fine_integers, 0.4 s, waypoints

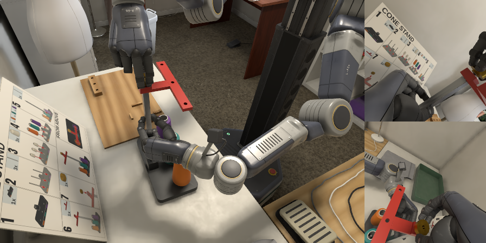R 642 64 356, 0 0 -100, 47 88 0, 22, tips 13 26 124, 24 62 125, 7 63 125, -10 43 56, -22 41 51. L 643 68 231, -25 -97 0, -97 25 1, 1, tips 16 -36 124, 16 -58 125, 7 -45 63, -10 -43 56, -22 -42 51. Base. Camera 843 442 663, -44 -53 -72, -79 61 3
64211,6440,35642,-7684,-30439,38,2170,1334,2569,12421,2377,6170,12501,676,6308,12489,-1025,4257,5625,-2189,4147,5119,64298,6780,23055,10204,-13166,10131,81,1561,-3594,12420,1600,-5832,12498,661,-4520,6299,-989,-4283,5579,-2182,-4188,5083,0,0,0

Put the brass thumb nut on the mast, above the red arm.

64171,6487,35626,-19174,-24884,71,665,1605,4069,12119,2222,5280,12235,587,5656,12278,-1038,4285,5611,-2124,4064,5144,64318,6798,22634,10270,-13185,10097,0,1193,-6494,11035,2182,-2857,10999,646,-4416,6422,-1020,-4220,5609,-2144,-4189,5074,-7,-3,0
